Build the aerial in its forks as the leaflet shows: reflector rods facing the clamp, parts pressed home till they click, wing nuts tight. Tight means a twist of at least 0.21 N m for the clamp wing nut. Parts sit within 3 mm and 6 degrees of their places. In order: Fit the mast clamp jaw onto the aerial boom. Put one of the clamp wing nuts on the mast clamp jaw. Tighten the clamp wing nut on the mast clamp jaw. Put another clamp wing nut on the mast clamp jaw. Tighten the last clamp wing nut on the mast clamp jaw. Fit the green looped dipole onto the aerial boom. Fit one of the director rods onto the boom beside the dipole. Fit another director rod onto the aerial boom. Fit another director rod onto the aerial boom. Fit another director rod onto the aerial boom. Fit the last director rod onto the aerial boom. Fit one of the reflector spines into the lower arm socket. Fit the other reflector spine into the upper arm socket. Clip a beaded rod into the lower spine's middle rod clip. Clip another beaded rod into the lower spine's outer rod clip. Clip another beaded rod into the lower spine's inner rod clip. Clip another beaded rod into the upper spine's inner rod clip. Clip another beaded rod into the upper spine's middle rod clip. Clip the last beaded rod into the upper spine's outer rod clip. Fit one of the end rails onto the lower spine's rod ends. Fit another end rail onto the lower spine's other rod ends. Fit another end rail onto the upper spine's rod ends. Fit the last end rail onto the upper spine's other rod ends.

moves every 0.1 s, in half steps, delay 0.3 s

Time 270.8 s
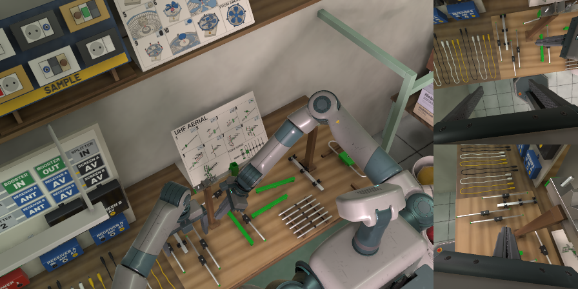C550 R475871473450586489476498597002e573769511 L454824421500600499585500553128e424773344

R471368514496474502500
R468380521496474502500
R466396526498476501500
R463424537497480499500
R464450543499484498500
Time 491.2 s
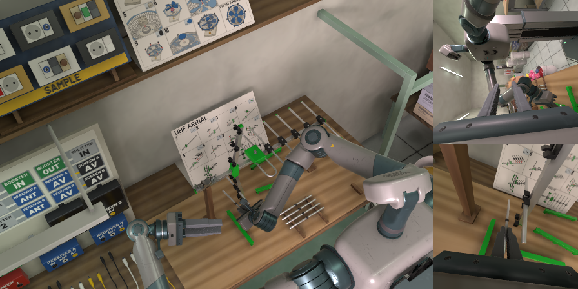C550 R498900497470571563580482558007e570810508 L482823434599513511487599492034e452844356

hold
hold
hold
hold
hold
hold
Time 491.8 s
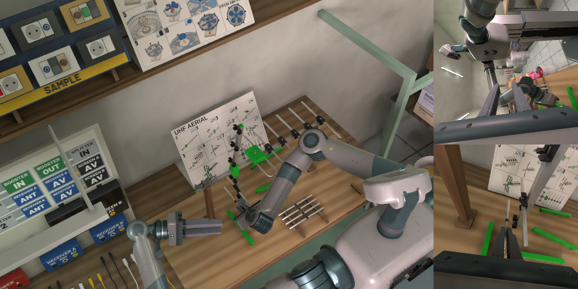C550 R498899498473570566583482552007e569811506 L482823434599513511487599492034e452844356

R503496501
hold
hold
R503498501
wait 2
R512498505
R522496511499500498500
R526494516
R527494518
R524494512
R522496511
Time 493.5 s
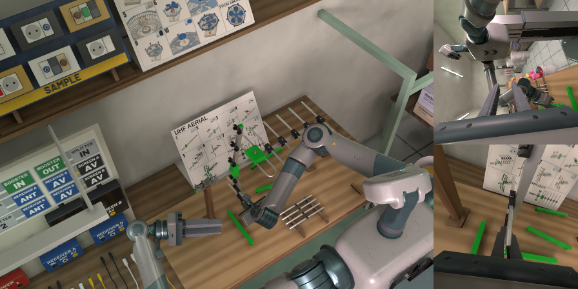C550 R503898502473570566583482553007e573809511 L482823434599513511487599492034e452844356

hold
hold
R505498502500502500513
R503498501
R501498497500500500500
hold
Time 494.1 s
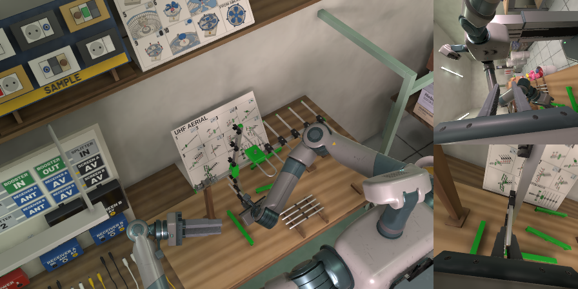C550 R503898502473570566583482553012e573809511 L482823434599513511487599492034e452844356

R501494493
R504488489
R508482485
R511478481
R512476480
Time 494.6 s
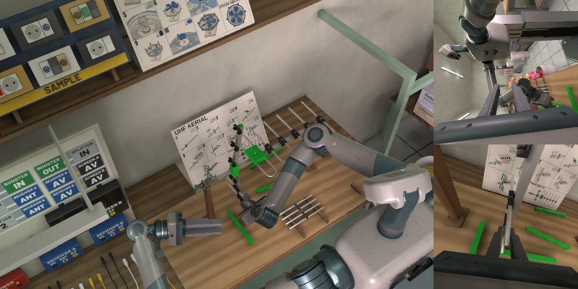C550 R503898502474570566583482553020e573809511 L482823434599513511487599492034e452844356

R512476480
R517478480
R522480478
R532480475501502502500
R541478475502506504500
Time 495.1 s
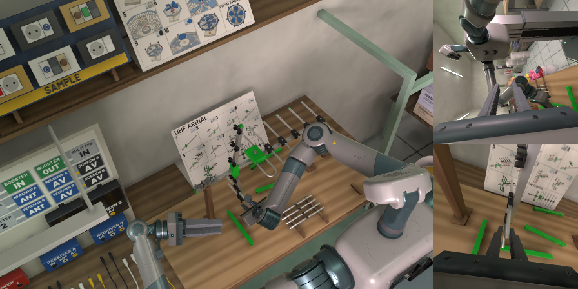C550 R505894498473570566583482553020e572807510 L482823434599513511487599492034e452844356

R558472477502512504500
R575464480501520502500
R589456486497530499500e506482508
R596452494497538499500e504462507
R594454504495544498500e496436500
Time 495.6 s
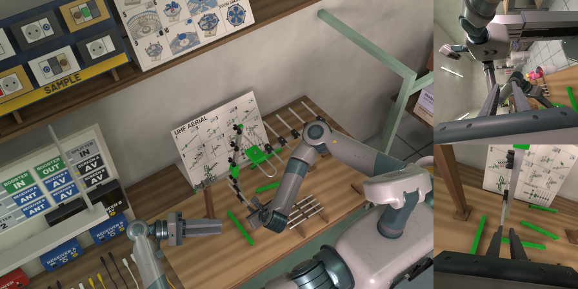C550 R511890493474570567585483550020e573805511 L482823434599513511487599492034e452844356

R587458508496546497500e494422496
R580464507496548497500e490422489
R572464504496550497500e491422487
R567468500496550497500e489434483
R563470497496550497500e491440482
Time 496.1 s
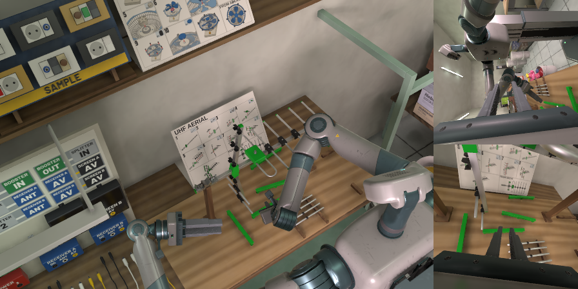C550 R532880492494572570596484525020e573793512 L482823434599513511487599492034e452844356

R557474493497550499500e497458490
R553480489498550501500e496462488
R546484485502548504500e492466484
R543488483502548504500e495476489
R541496479503548505500
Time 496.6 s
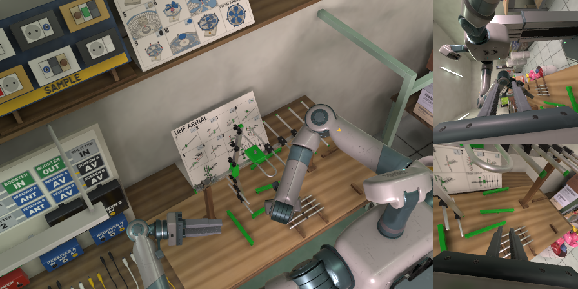C550 R545874492519573565598484490020e572781509 L482823434599513511487599492034e452844356

R537504477502548508496
R535516476503546510500
R532528475502546513500
R531544473500546513500
R529556474499544516500
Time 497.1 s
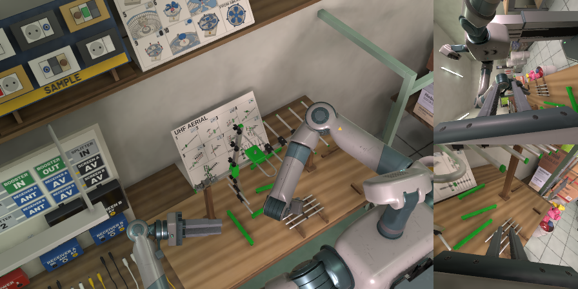C550 R552873489536573557590487459015e571779508 L482823434599513511487599492034e452844356

R527568477497544517500
R522576482495542521500
R515578490493540522500
R510574497490536521500
R505558502490528516500e533534530
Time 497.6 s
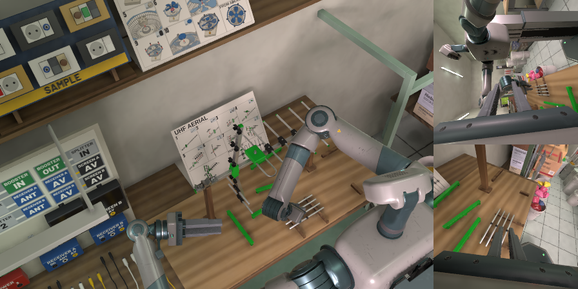C550 R559884483546578542571497429016e574790513 L482823434599513511487599492034e452844356

R503540505491520513500e527526522
R502520504
hold
hold
hold
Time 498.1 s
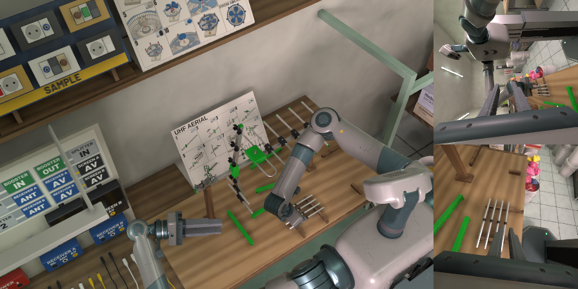C550 R560897483544585528554500416016e580797518 L482823434599513511487599492034e452844356

hold
hold
R502498499
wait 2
R500504500
R500512500
R499524498
R499532498
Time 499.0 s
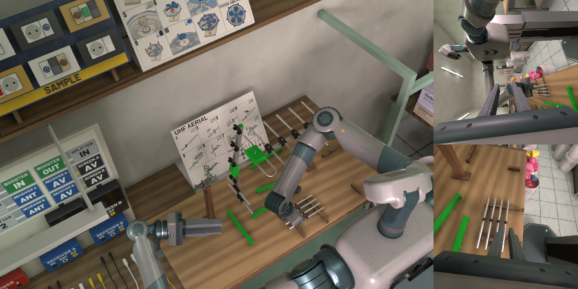C550 R560898483543586526553500415016e581798519 L482823434599513511487599492034e452844356

R501538497
R502538499
R502532499
R502522499
R502512499
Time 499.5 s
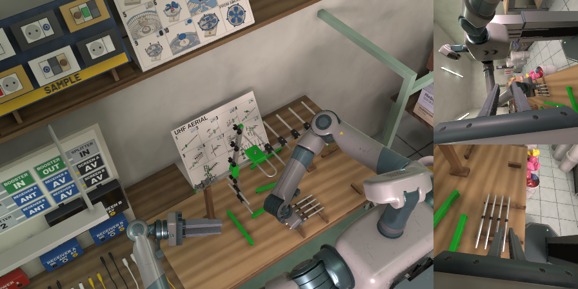C550 R559903483543586526553500415016e580802518 L482823434599513511487599492034e452844356

hold
hold
R503498501500500500484
hold
hold
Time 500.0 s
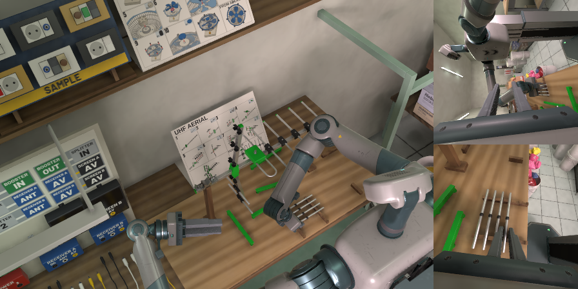C550 R559908483543586526553500415016e580805518 L482823434599513511487599492034e452844356

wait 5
R502492499
R504482498
R503468496
R502456495500496500500
R498454487498488501500
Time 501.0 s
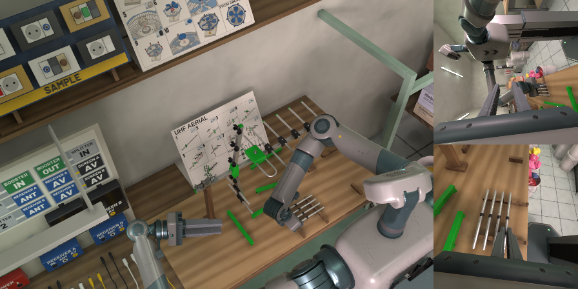C550 R559908483543586526553500415007e580805518 L482823434599513511487599492034e452844356

R495456482497480499500
R488458477496468497500e474464480
R480458479496460497500
R469454484496456497500
R461450490496454497500
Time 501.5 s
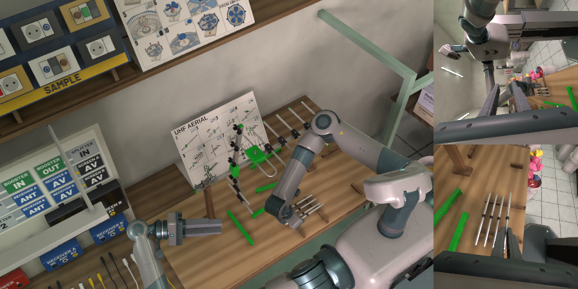C550 R558899481541587529559499419007e579798517 L482823434599513511487599492034e452844356

R453450497496454500500
R449454497496454500500
R446458496496454502500
R444462490496454502500
R443462484496454504500
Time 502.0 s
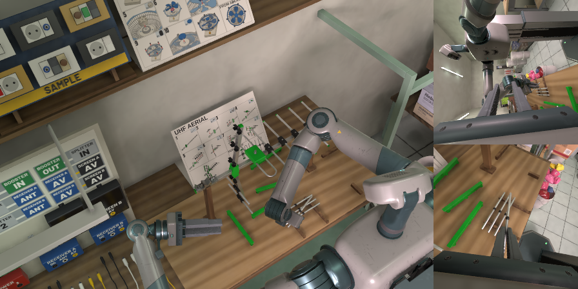C550 R550890478531587538582496443007e574789512 L482823434599513511487599492034e452844356

R443464480496454504500
R444462474494454505500
R444462470494454505500
R443460466494454505500
R440458465495454507500
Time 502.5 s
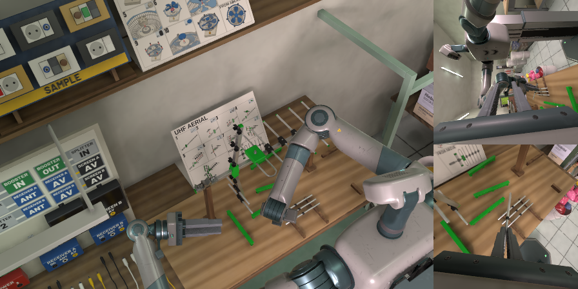C550 R539882476517589543595496471007e571784509 L482823434599513511487599492034e452844356

R435458468496454506500e491466482
R431458474496454506500
R422460488498454505500
R414462503500454504500
R404468528504456503500
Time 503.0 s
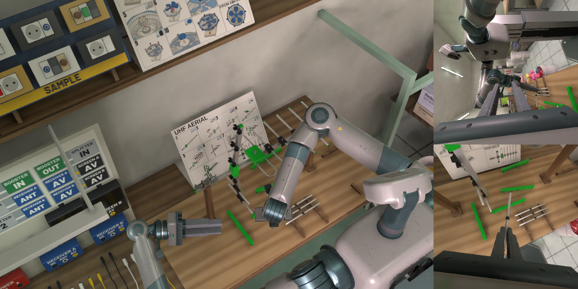C550 R524873469498591542600499508007e569776505 L482823434599513511487599492034e452844356

R400474551505458502500
R403478574510462497500
R414478591514468493500
R436470600519476488500
R457460596520482487500e496478488
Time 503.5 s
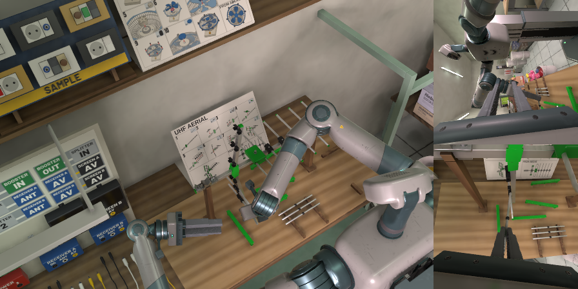C550 R507867472484591540593500537007e569773504 L482823434599513511487599492034e452844356

R480458575519488488500
R495464552516492492500
R503476528511496495500
hold
hold
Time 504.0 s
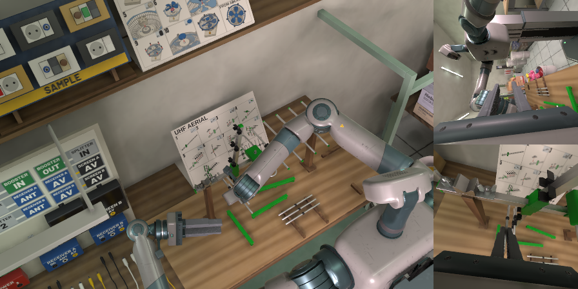C550 R493861491484587547584487552007e570770503 L482823434599513511487599492034e452844356

hold
hold
hold
hold
R511496504500502500500
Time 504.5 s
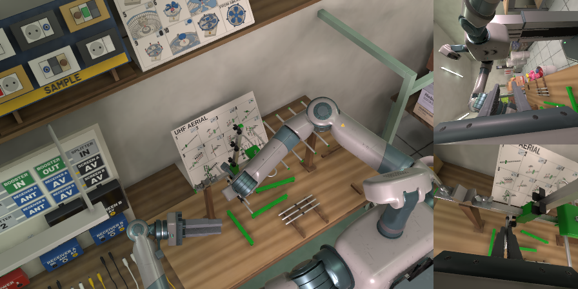C550 R493858495485585551583483553007e570768503 L482823434599513511487599492034e452844356

R519494506
R523494511
R523494511
R523494511
R520494508
R514494506500502500500
hold
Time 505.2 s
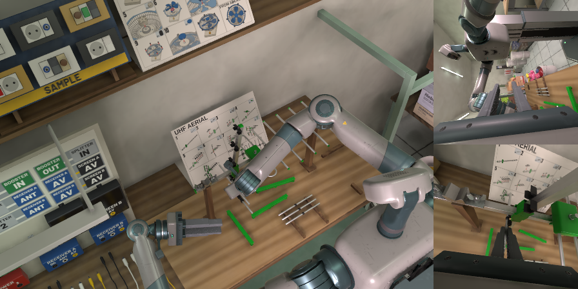C550 R496857497486585550583483553007e572767505 L482823434599513511487599492034e452844356

hold
hold
R505496502502502499513
hold
R503496501501500502500
R500496496
